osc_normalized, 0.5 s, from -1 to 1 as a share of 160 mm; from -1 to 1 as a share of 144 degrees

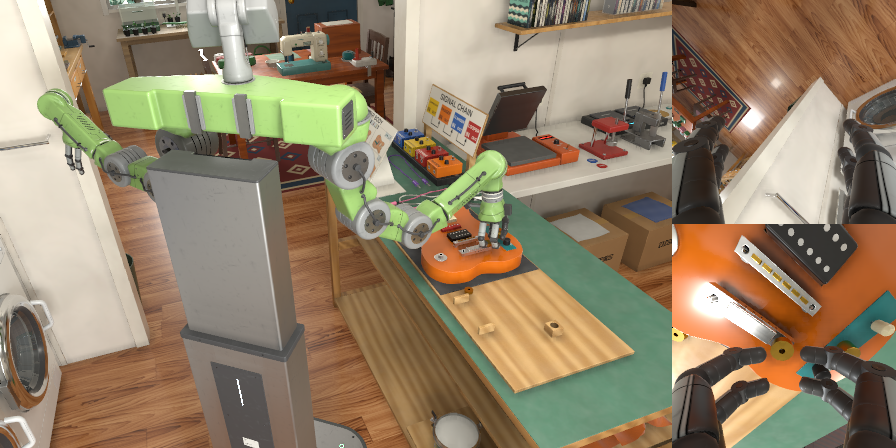R 466 -532 86, -3 -14 -99, 98 -21 0, 32, tips 19 -24 131, 18 24 131, -18 24 131, -18 -24 130. L 332 791 305, 49 23 -84, -87 19 -45, 126, tips 18 74 147, 18 -74 147, -18 -74 147, -18 74 147. Base. Camera -885 -552 966, 79 31 -52, 33 -94 -5

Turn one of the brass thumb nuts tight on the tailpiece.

[0.102, 0.040, -0.002, 0.002, 0.003, 0.413, 0.49, 0.000, 0.000, 0.000, 0.000, 0.000, 0.000, 0.000, 0.000, 0.000, 0.000, 0.000, 0.000, 0.000, 0.000, 0.000, 0.000, 0.000, 0.000, -1.00, 0.000, 0.000, 0.000, 0.000, 0.000, 0.000, 0.000, 0.000, 0.000, 0.000, 0.000, 0.000, 0.000, 0.000, 0.000]
